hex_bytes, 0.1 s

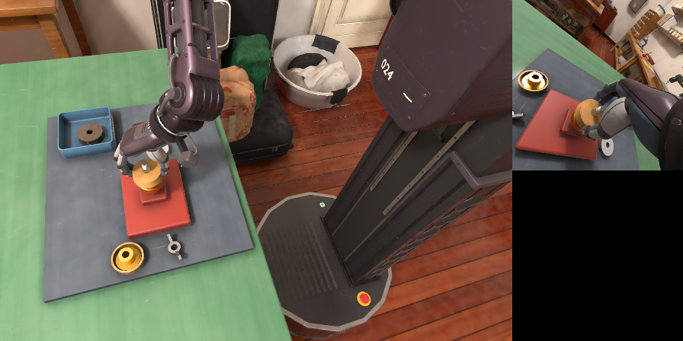R -146 532 340, 0 100 0, -100 0 -2, 45, tips 13 10 105, 20 68 105, 5 68 105, -8 35 47, -18 35 43. Base. Camera 653, 9 83 55, 99 -10 0

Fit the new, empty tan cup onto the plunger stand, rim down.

8007FD8608008008009E6800800800800800800800800800800800800800800800800800800
